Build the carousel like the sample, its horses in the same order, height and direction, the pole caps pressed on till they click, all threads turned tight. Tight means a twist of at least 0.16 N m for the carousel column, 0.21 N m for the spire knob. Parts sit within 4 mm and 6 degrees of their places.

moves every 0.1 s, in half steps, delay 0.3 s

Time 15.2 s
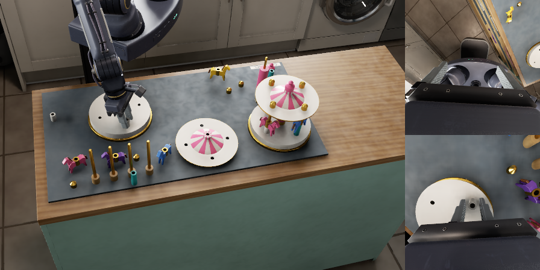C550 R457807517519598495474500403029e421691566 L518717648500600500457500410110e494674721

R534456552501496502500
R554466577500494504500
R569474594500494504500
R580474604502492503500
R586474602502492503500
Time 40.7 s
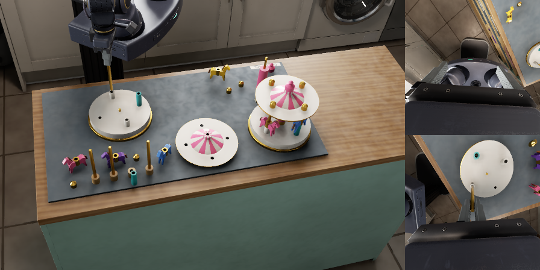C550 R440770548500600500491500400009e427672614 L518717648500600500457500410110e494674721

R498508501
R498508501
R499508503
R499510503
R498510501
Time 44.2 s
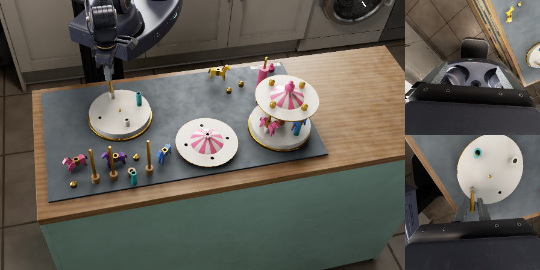C550 R440785548500600500491500400022e425673603 L518717648500600500457500410110e494674721

hold
hold
R498500504
hold
hold
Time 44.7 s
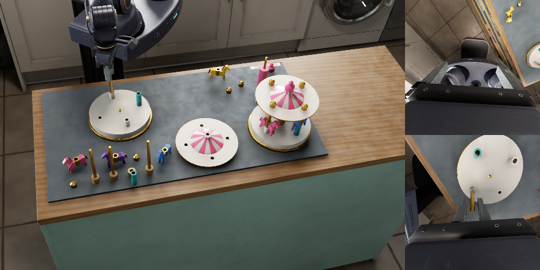C550 R440785548500600500491500400022e425673604 L518717648500600500457500410110e494674721

hold
R499484503
R499468503e511496529
R498452501
R500446500500500500512
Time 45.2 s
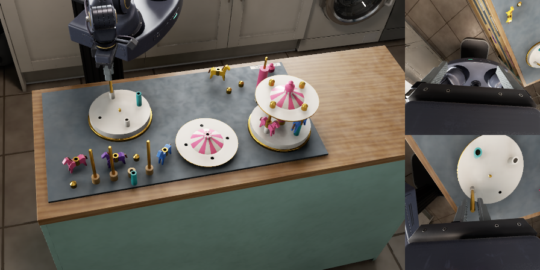C550 R440785548500600500491500400022e425673604 L518717648500600500457500410110e494674721

R501460497
R503482489
R510494466500498500500
R518498442500496500500
R525500414500496500500
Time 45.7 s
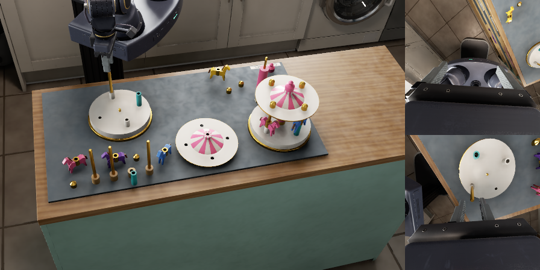C550 R440774547500600500491500400034e427673612 L518717648500600500457500410110e494674721

R533500393500494500500
R535502385500494500500
R537504384499494498500
R537514384499494498500
R536528382497494499500
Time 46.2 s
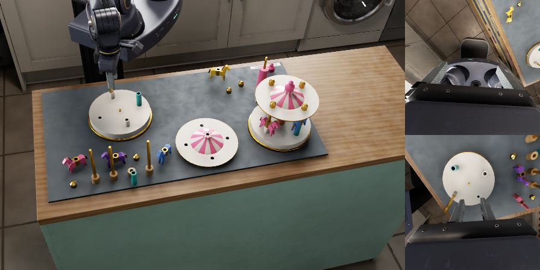C550 R447774526500600500496500400034e424676593 L518717648500600500457500410110e494674721

R535542385497494499500
R536550386498494501500e519592392
R537556384498494501500e530606395
R535558385497494499500
R530554404497494499500
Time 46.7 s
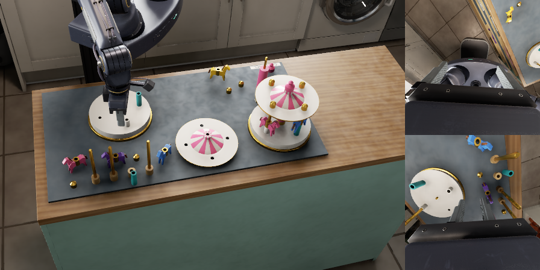C550 R457782493500600501501501400034e424693562 L518717648500600500457500410110e494674721

R523550427
R512544455497498499500
R505536478
R500520493
R498504501500498500500
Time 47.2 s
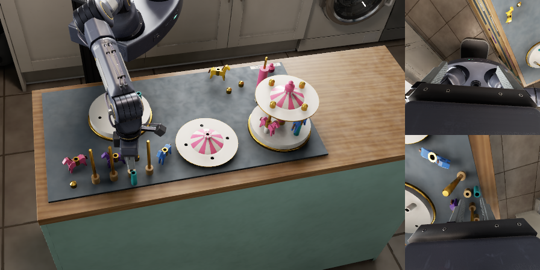C550 R465797467500600501505501400034e435721540 L519717648500600500457500410110e494675721

R499498503
hold
hold
hold
hold
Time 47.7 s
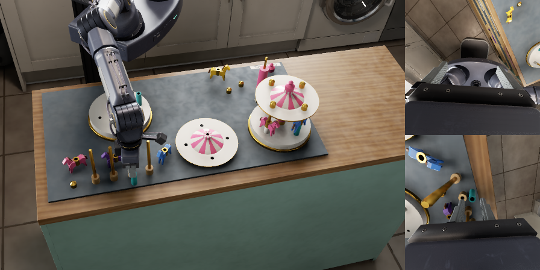C550 R466801466500600500506500400034e437727537 L518717648500600500457500410110e494675721

R498496504
R499494505
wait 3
R499516503
R501530502
R499534503
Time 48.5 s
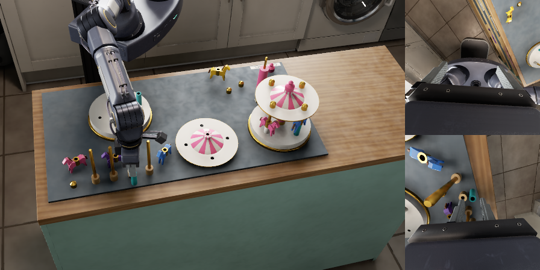C550 R466801466500600500506500400034e437726537 L518717648500600500457500410110e494675721

R499528503
R499516503
hold
hold
R499496503497500499466
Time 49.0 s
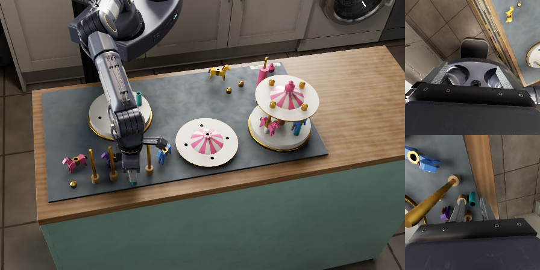C550 R466808466500600500506500400034e437729536 L518717648500600500457500410110e494675721

hold
R498496504500500500500
hold
hold
hold
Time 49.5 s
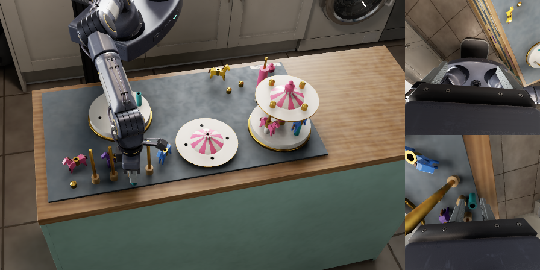C550 R466808466500600499506499400028e437729536 L518717648500600500457500410110e494675721

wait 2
R499482503
R499464503
R498440504
R495430510
R482444532
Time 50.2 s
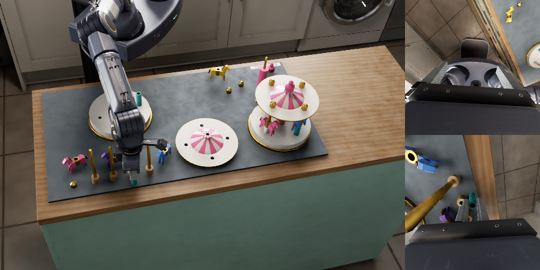C550 R466807466500600500506500400017e437729537 L518717648500600500457500410110e494675721

R467470558
R452486586
R443494605
R436498614502498499500
R437500616
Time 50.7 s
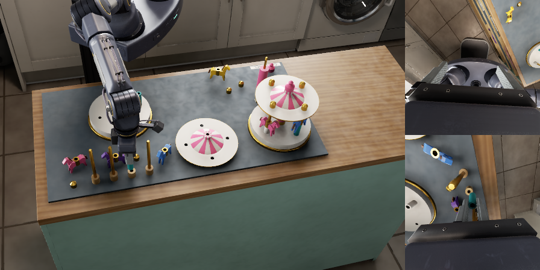C550 R462794472500600499506499400017e432716543 L519717648500600500457500410110e494675721

R437500616
R435498617500498500500
R439498610
R445498602503498501500
R459500574503498501500
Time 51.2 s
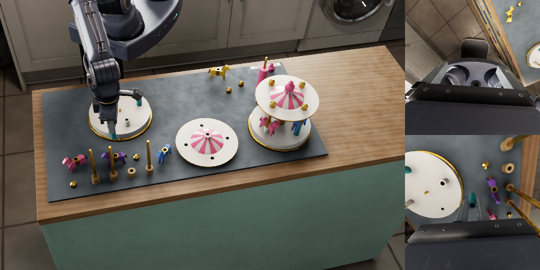C550 R446794502501600499507499400017e420693563 L518717648500600501457500410110e494675721

R474502546
R487502522
hold
hold
hold
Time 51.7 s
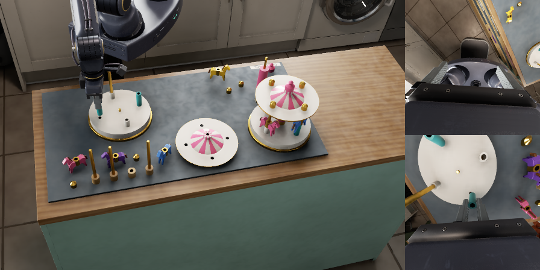C550 R433794524501600499509499400017e420682580 L518717648500600500457500410110e494675721

hold
R499500503
R501500502
hold
hold
hold
